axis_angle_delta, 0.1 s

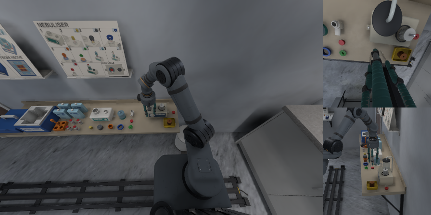R 507 243 150, 1 1 -100, 77 -64 0, 53. Camera 15 167 840, 61 -2 -79, -3 -100 0

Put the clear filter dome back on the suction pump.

position: 3.0 -3.0 3.3; rotation: -0.92 0.34 -0.19 0.4; gripper: 4.8
